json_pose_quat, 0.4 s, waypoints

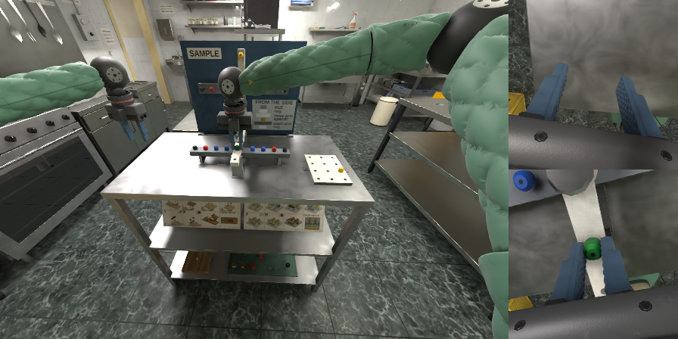R 701 72 120, 0 0 -100, -4 -100 0, 17. L 724 442 142, 0 0 -100, -14 -99 0, 50. Camera 149 5 431, 80 0 -61, 1 -100 0
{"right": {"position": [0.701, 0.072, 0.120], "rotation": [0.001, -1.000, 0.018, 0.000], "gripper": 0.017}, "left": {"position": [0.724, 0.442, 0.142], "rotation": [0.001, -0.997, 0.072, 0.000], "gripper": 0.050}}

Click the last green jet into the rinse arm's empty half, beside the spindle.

{"right": {"position": [0.700, 0.072, 0.108], "gripper": 0.000}, "left": {"position": [0.723, 0.442, 0.142]}}
